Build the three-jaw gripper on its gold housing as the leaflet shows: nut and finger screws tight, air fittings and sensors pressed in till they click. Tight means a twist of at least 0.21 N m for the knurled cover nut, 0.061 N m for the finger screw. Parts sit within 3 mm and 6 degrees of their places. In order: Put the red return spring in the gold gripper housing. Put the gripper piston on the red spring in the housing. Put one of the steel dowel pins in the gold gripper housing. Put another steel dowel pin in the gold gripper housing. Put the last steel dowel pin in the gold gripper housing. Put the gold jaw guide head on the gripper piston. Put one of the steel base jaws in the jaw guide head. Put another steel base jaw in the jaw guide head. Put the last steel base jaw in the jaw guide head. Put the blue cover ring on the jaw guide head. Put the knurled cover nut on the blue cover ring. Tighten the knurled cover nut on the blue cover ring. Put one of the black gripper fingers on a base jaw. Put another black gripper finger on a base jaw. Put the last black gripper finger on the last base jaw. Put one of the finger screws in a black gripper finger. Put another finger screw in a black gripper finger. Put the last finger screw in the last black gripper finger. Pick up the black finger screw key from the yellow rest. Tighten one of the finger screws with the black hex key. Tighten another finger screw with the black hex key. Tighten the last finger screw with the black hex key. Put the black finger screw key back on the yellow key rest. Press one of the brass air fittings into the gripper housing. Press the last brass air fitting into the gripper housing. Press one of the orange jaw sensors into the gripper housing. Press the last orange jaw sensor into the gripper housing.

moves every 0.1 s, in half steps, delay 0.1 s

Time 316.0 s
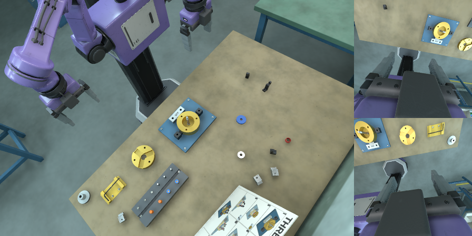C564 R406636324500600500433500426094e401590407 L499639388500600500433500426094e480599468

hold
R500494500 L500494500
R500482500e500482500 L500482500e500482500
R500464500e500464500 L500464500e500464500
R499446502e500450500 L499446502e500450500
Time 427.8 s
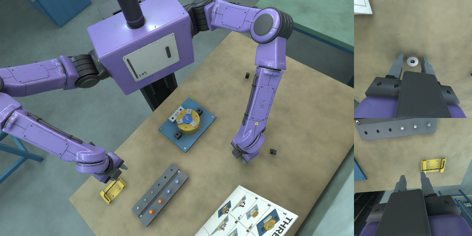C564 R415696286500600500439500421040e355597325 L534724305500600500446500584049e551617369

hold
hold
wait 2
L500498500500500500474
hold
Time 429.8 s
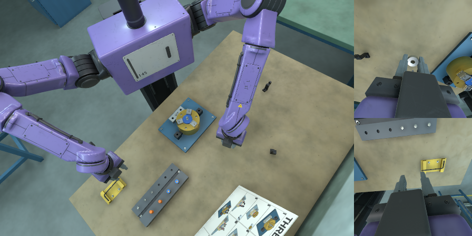C564 R415696286500600500439500421040e355597325 L518707316501600500404501527029e537594375

L416460561502388501500e406428527
L416460561502388501500e403434535
L416458561502388501500e398440542
L414458562500388500500e400446550
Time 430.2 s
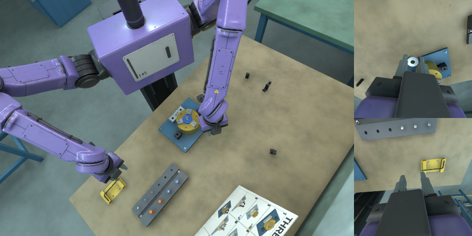C564 R415696286500600500439500421040e355597325 L503700327501600500409501460029e519582380

L414460562500388500500
L416464561500390500500e421464558
L423478556501398503500e449476545
L433494548501410503500e472488527
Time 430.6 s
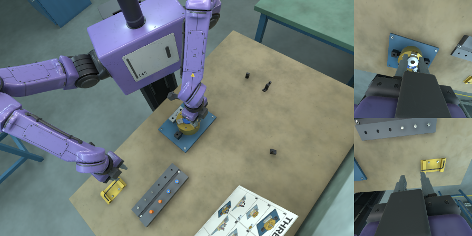C564 R415696286500600500439500421040e355597324 L490694337501600500447501415029e506576388

L449518535501432503500e483500500
L466532525500454500500e489508485
L481534514500476500500e497512476
L491526506
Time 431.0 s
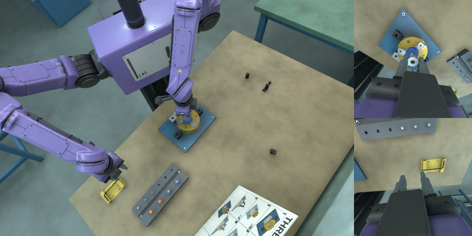C564 R415696286500600500439500421040e355597325 L481697343501600500486501401029e501575389

L496514502
hold
hold
L500500500
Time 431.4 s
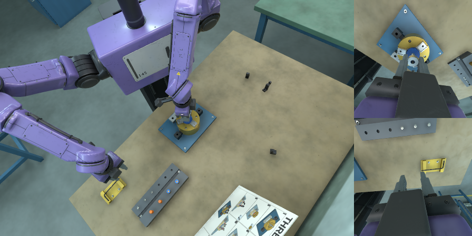C564 R415696286500600500439500421040e355597325 L481699343500600500487500401029e501576388

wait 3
L500500500
L500504500
L500508500499500502500e512506489
L500512500e516508484
L500514500e516508484
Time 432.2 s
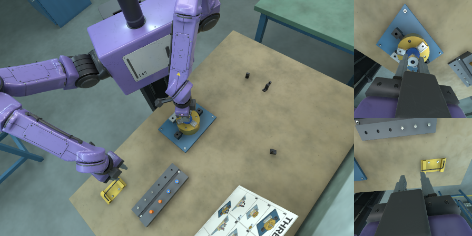C564 R415696286500600500439500421040e355597325 L481700343500600500487500401029e503577386

L500514500
L500512500
L500512500
L500512500
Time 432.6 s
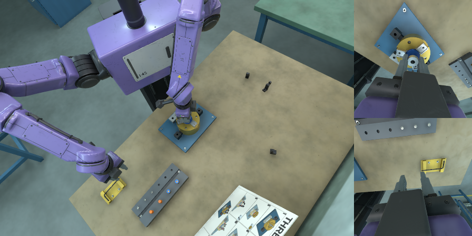C564 R415696286500600500439500421040e355597325 L481703343500600500487500401029e503578384

hold
hold
L500500500500500500500
hold
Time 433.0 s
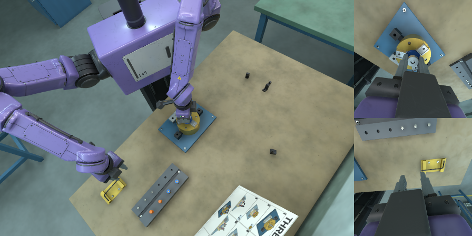C564 R415696286500600500439500421040e355597325 L481704343500600500487500401029e503579383

hold
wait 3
L498500499499546502500
L498502499499592502500
L498502499499626502500
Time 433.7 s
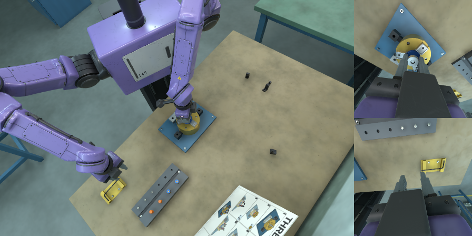C564 R415696286500600500439500421040e355597325 L481704343500600500473500404029e503579383

L498502499500634500500e574520478
L498502499500636500500
L498502499499638502500
L498502499500638500500
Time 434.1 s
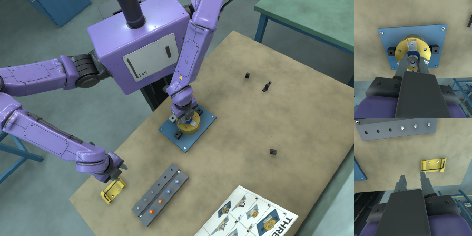C564 R415696286500600500439500421040e355597325 L481704343500600500407500464029e518583379

L498502499500638500500e581544478
L498502499502636501500
L498502499502636501500
L500502500500636500500e570554480
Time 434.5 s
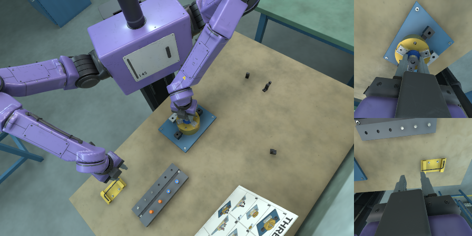C564 R415696286500600500439500421040e355598325 L481704343500600500411500546029e532591375

L500502500500636500500
L498502499500636500500
L498502499500638500500e554560489
L498502499500638500500
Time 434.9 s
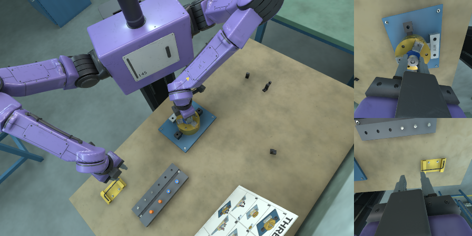C564 R415696286500600500439500421040e355597324 L481704343500600500465500594029e540597373

L498502499500636500500
L498502499500636500500e542558492
L498502499500636500500
L498502499500636500500
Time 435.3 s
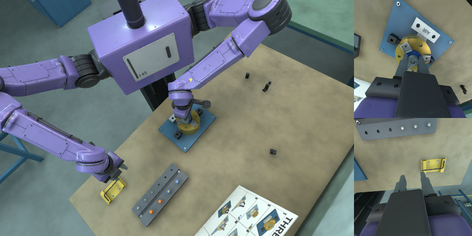C564 R415696286500600500439500421040e355597325 L481704343500600500556500583029e549610372

L498502499500636500500e529556496
L498502499500636500500
L498502499500638500500
L498502499500638500500e518550498
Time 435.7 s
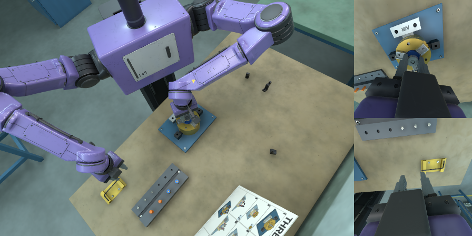C564 R415696286500600500439500421040e355597325 L481704343500600500599500513029e554619371

L498502499500638500500
L498502499500636500500e516552499
L498502499500636500500
L498502499500636500500e514554500
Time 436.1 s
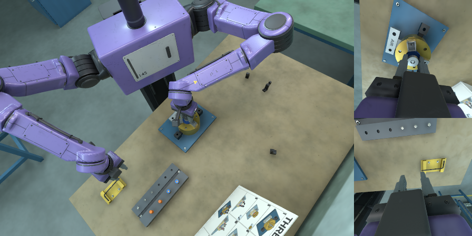C564 R415696286500600500439500421040e355597325 L481704343500600500582500442029e556625371

L498502499500632500500
L498502499500610500500
L498502499500586500500
L498502499500570500500e506528502
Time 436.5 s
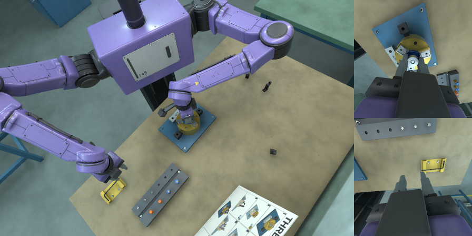C564 R415696286500600500439500421040e355597325 L481704343500600500515500401029e558634371

L497502501500564500500e506554502
L496502502500562500500e503626509
L496502502500558500500e492684522
L497502501501554503500e470706533
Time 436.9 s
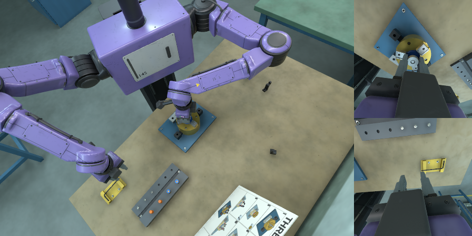C564 R415696286500600500439500421040e355597325 L481704343501600500476500403029e559652373

L497502501501552503500e453688540
L497502501499552504500e444652539
L497502501498544503500e451608532
hold
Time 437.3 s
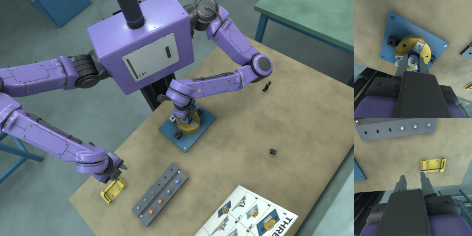C564 R415696286500600500439500421040e355597325 L481704343501600501447501415029e551679378

hold
L497502501499504502500
hold
hold
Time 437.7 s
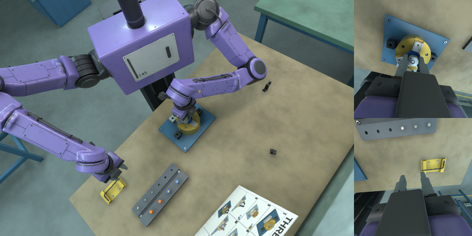C564 R415696286500600500439500421040e355597325 L481704343500600500443500418029e550681379

L500500500500498500500
hold
hold
L500500500500500500500
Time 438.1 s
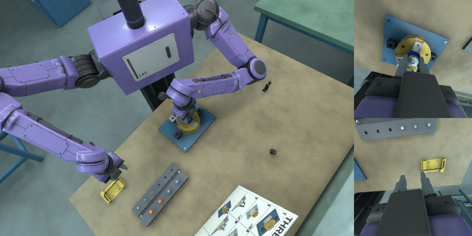C564 R415696286500600500439500421040e355597325 L481704343500600500444500417029e550681379

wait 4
L500500500500500500515
L500500500500500500510
hold
hold
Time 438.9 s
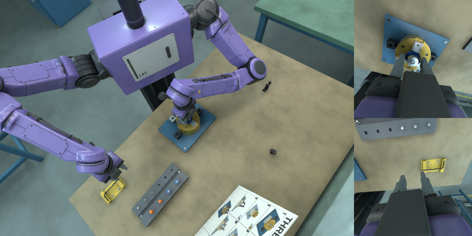C564 R415696286500600500439500421040e355597325 L481704343500600500444500417039e550681379

L500500500500492500500
L499502502499452502500
L497502501499404502500
L498502499499372502500e521464490
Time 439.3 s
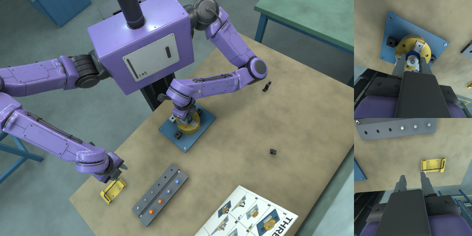C564 R415696286500600500439500421040e355597325 L481704343500600500467500406039e551679379

L498500499500360500500
L500500500502358501500e520456489
L500498500500356500500
L500500500500356500500e518454491
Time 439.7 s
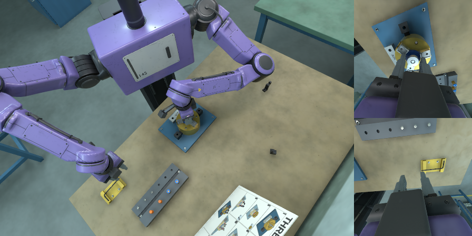C564 R415696286500600500439500421040e355597325 L481705343500600500551500414039e555671376

L503500499500356500500e516456491
L502500501500358500500
L500498500500358500500e513456492
L500498500500358500500
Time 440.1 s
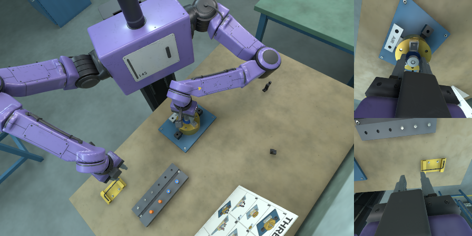C564 R415696286500600500439500421040e355598325 L481705343500600500597500475039e557664375

L500500500500356500500e509458494
L500500500500356500500
L500500500500358500500e506460495
L500498500500358500500
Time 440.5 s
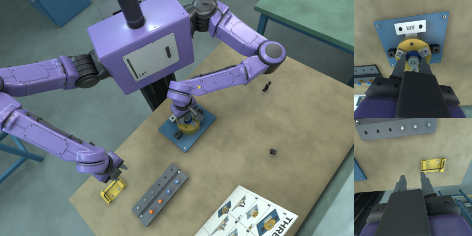C564 R415696286500600500439500421040e355597325 L481705343500600500580500560039e559656373

L500498500500358500500e503460495
L502500501500356500500
L502500501500356500500e502460497
L502500501500356500500
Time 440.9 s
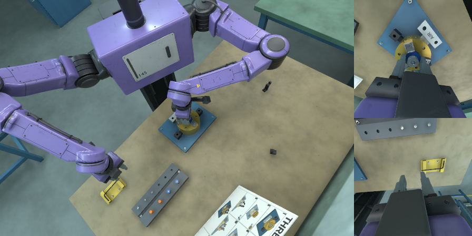C564 R415696286500600500439500421040e355597324 L481705343500600500493500600039e559646372

L500498500502358501500e499458497
L500498500500358500500
L500500500500358500500e495458497
L500500500500356500500
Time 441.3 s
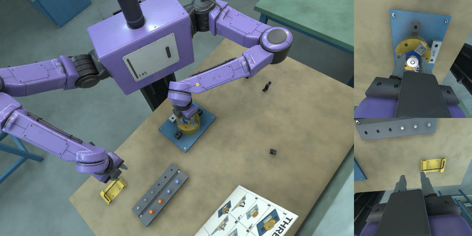C564 R415696286500600500439500421040e355597325 L481705343500600500418500558039e559637371

L500500500499356502500e491460499
L500498500500356500500e491456499
L499500502502358501500e491460499
L500498500502358501500e488454499
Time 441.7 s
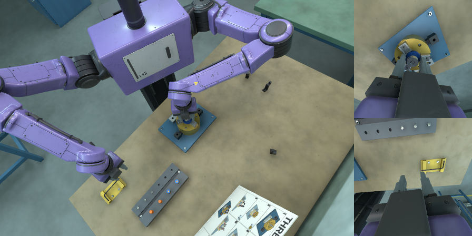C564 R415696286500600500439500421040e355598325 L481705343500600500401500483039e558631371

L500500500500358500500e486450500
L500500500500356500500
L498500503500362500500e459406503
L498498503500384500500e417350511
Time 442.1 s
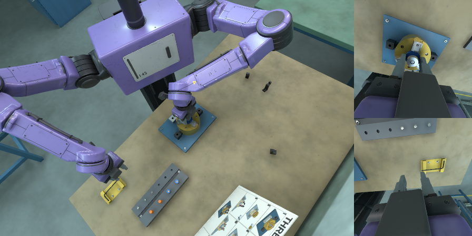C564 R415696286500600500439500421040e355598325 L481705343500600500460500408039e553618371

L499498502500408500500e376324521
L501496498500422500500e355338531
L501498496499430502500e361378535
L502498494497452501500
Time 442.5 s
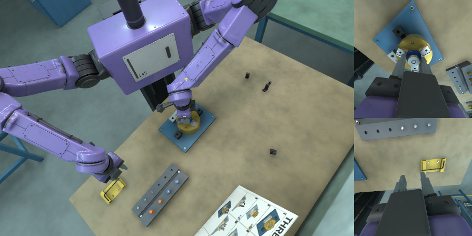C564 R415696286500600500439500421040e355597325 L480705344500600501508501400039e536595374

L503498495497476501500
hold
hold
hold
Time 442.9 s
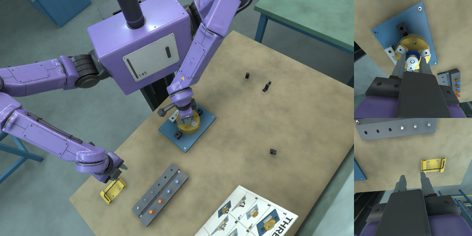C564 R415696286500600500439500421040e355597325 L481704343500600499524499403039e525586377

L499500502502500501461
hold
L501500498500500500500
hold
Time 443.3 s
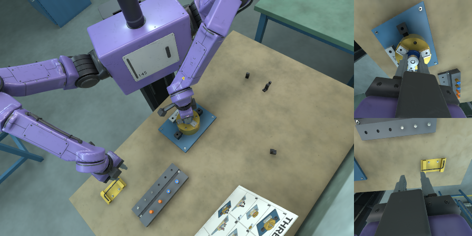C564 R415696286500600500439500421040e355597325 L481704343500600500524500403028e525586377

L501500498500506500500e492496502
L500500500500544500500e486494503
L500500500500592500500
L500500500500628500500
L500500500500640500500
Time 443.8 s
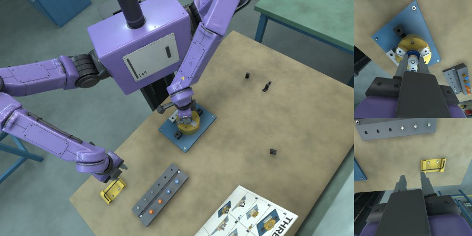C564 R415696286500600500439500421040e355597325 L481705343500600500489500401028e527587376

L500500500500644500500e567550483
L501500498500644500500
L499500497500644500500e566560485
L499500497500642500500
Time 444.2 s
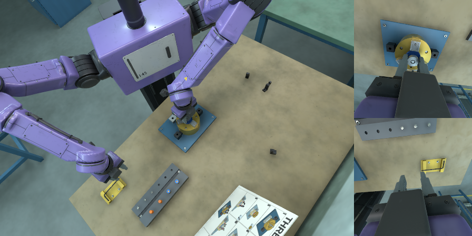C564 R415696286500600500439500421040e355598325 L481705343500600500416500446028e538596374

L499500497500642500500e555562487
L499502497500642500500
L499502497499644502500e546560493
L498502499499644502500e541560494
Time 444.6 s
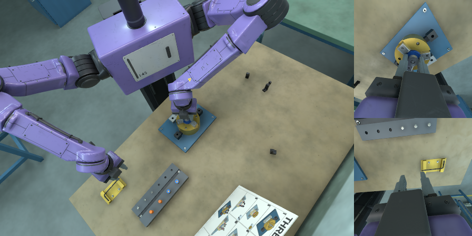C564 R415696286500600500439500421040e355597325 L481705343500600500405500531028e547606372

L498502499499644502500
L498502499500642500500e532558496
L498502499500642500500
L498502499500642500500e524556497
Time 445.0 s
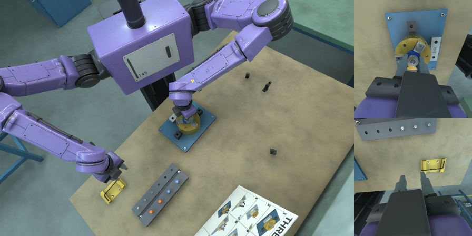C564 R415696286500600500439500421040e355597325 L481705343500600500464500593028e553616371

L497502498499644502500
L498502499499644502500e520556499
L497502501499644502500
L497502501500644500500e517554500
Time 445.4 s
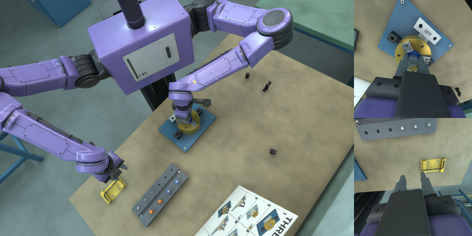C564 R415696286500600500439500421040e355597325 L481705343500600500550500587028e556625371

L497502501500644500500
L497502501500642500500e512554501
L497502501500642500500
L497502501500644500500e512552504
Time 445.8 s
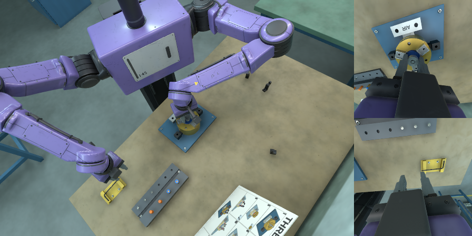C564 R415696286500600500439500421040e355597325 L481705343500600500599500516028e558634371

Re500500500 L497502501500644500500
L499502502500644500500
L499502502500644500500e502548504
L499502502500644500500e501556506
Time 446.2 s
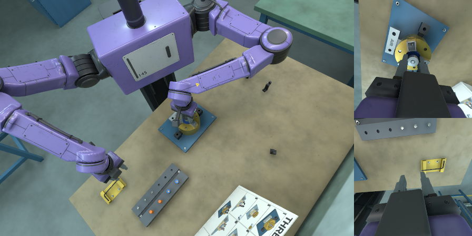C564 R415696286500600500439500421040e355597325 L481705343500600500574500433028e559642372

L499502502500644500500e498562506
L500502500500640500500
L500502500500618500500e494564508
L499500502500590500500e481612516
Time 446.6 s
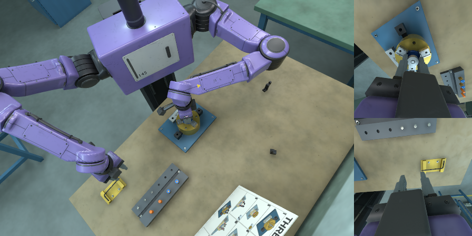C564 R415696286500600500439500421040e355597324 L481705343500600500496500400028e559652373

L499500502500570500500e461660529
L499502502502562501500e442670538
L497502501501554503500e441636537
L497502501498536503500
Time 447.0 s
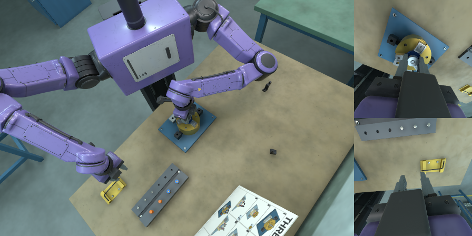C564 R415696286500600500439500421040e355598325 L481705343501600501453501412028e551678378

hold
hold
hold
L497502501
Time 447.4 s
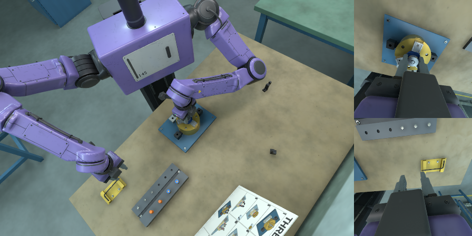C564 R415696286500600500439500421040e355597325 L481705343500600500443500418028e549682379

L500500500500500500500
hold
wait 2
L500500500500500500515
L500500500500500500511
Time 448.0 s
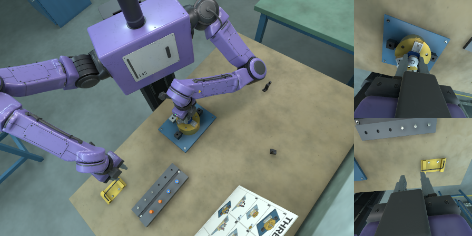C564 R415696286500600500439500421040e355597325 L481705343500600500443500418028e550682380

hold
hold
L500500500500492500500
L497500501500452500500
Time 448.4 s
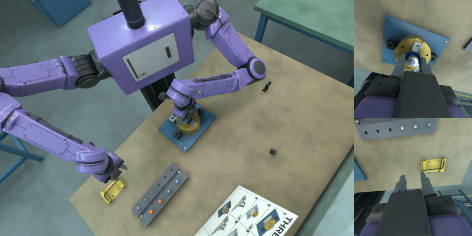C564 R415696286500600500439500421040e355597325 L481705343500600500444500417039e549682379

L497502501500406500500e515476493
L497502501500376500500
L500500500499366502500
L500500500499366502500e523458491
